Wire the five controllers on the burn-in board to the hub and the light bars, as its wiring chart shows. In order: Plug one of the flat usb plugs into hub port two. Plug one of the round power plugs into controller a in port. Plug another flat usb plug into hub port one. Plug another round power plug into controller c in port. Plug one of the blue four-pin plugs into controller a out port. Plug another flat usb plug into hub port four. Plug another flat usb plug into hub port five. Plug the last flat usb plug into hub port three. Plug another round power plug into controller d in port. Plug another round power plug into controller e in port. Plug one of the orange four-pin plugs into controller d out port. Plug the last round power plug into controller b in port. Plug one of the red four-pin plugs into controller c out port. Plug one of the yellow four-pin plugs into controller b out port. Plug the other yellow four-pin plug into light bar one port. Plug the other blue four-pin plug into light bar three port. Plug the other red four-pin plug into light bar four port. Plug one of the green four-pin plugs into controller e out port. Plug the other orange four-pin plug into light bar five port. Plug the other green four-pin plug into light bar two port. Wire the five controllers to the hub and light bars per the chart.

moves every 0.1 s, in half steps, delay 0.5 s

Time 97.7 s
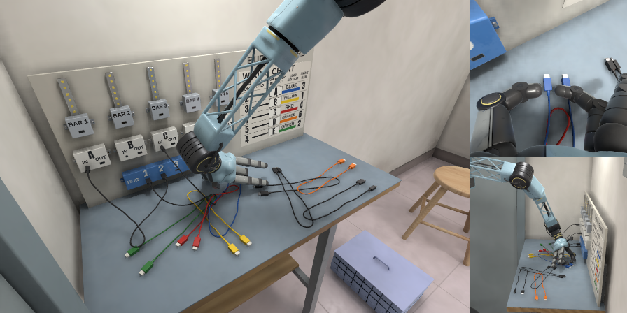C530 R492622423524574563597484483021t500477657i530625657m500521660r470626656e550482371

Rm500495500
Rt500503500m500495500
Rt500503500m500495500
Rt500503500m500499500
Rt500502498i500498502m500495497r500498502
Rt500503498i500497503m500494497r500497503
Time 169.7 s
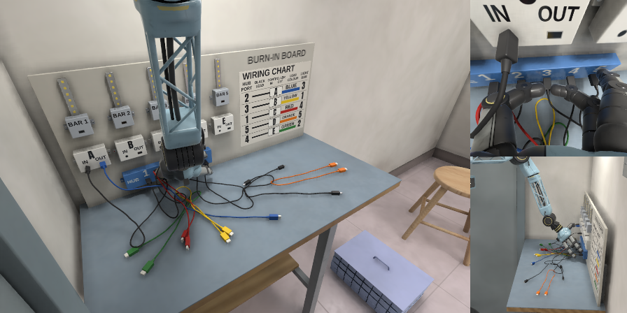C530 R452610417474567569592497538008t500482659i530599674m500513662r470602673e495459324

R504496494t500496500i500504496m500501500
R510490492i500503497
R520486490m500501500
R532482488
R548478490t500500501e514460514
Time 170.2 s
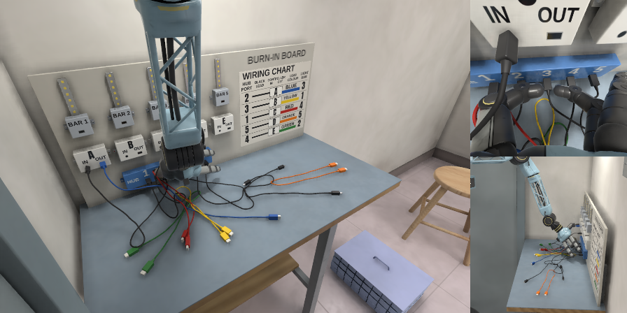C530 R452609417474567569592497538016t500479657i530621660m500519660r470624657e495459324

R564476494t500501501e518460520
R576478500500506500500t500502500e522462524
R582484506500512500500t500502500e518470518
R582492512502524498500e500488496
R584502516502536496500e480512474
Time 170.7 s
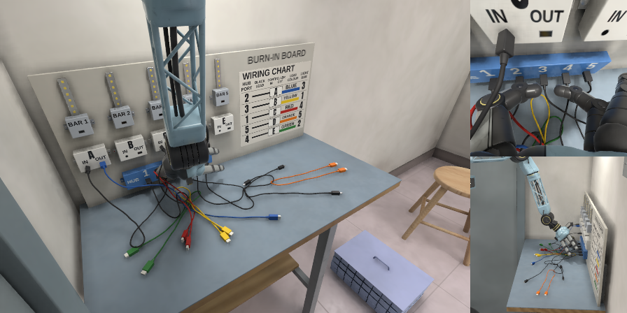C530 R456607415474567569592497538021t500476657i530625657m500520660r470625657e496454325

R570508516502540496500e462524448
R556508518502538496500e460534446
R550508516502538496500e464538450
R548508516502536496500e476536468
R546508516502536496500e498524502
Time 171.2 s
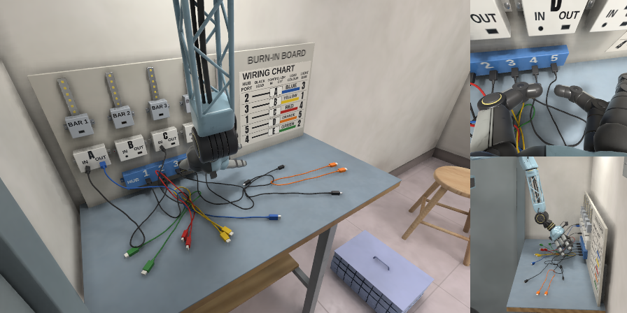C530 R476602415481567572595496529019t500478658i530625657m500520660r470625657e500446329

R546508516500536496500e522508538
R550510518500536496500e538504560
R558512522500542494500e546514570
R568514524500550494500
R576514528498554496500
